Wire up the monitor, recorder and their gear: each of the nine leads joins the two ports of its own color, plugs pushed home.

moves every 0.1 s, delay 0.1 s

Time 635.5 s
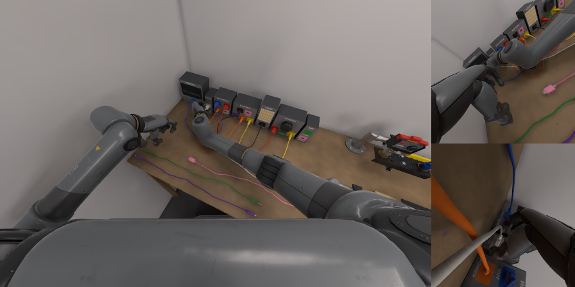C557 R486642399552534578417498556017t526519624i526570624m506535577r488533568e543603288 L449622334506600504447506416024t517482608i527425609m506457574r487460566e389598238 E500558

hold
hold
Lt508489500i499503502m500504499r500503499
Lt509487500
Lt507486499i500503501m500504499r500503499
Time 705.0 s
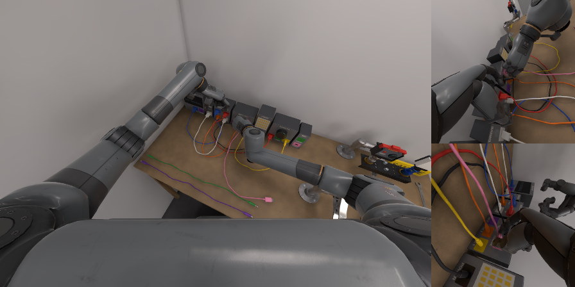C557 R537645373550554568419502558000t526535625i525564623m506535576r488533568e600597271 L502630378506600498401506492025t518482607i527425609m506456575r487460567e434587303 E500558

R507499508e502495504
R508498509
R508499510
R508499510
hold
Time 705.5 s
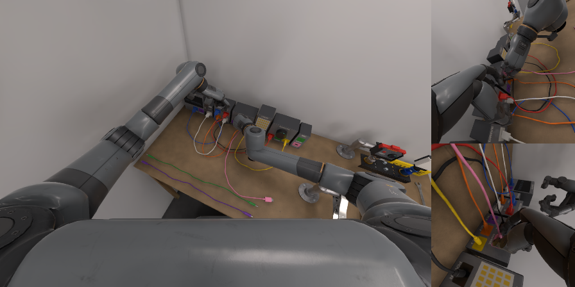C557 R538644375549554568418502558000t526535625i525564623m506535576r488533568e601596273 L502630379506600498401506492025t518482607i527425609m506456575r487460567e434587303 E500558

hold
R506499507
R505499505
R503499503
R502498501
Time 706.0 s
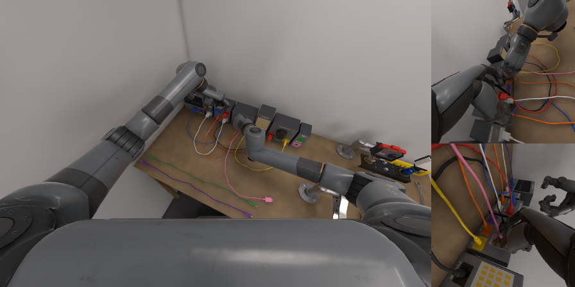C557 R538644374550554568418502558000t526535625i525564623m506535576r488533568e600596272 L502631378506600498401506492025t518482607i527425609m506456575r487460567e434587303 E500558

R502498501
hold
hold
Rt498485500i501506500
Rt497479497i501510499
Rt497481497i501511499
